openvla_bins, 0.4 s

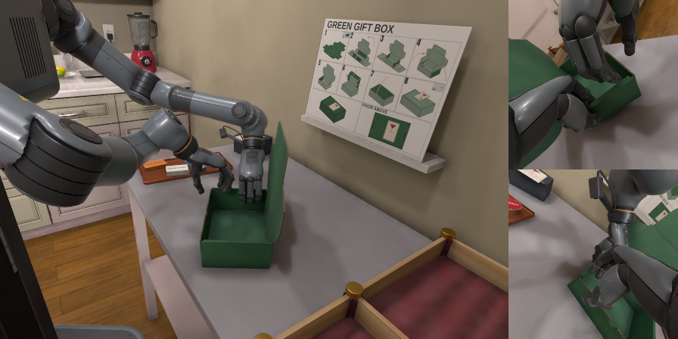R -118 47 867, 0 88 47, 92 -19 35, 40, tips 17 19 124, 26 75 124, 6 75 125, -15 75 121. L -23 76 913, -2 87 50, -1 -50 87, 4, tips 17 -38 123, 25 -59 124, 6 -59 123, -14 -60 120. Base. Camera 529, 4 -89 -45

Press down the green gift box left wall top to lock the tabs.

128 138 134 128 128 128 107 128 128 128 128 128 128 128 128 128 128 128 128 128 129 129 128 128 128 0 128 131 129 128 126 129 128 126 129 128 128 128 128 128 128
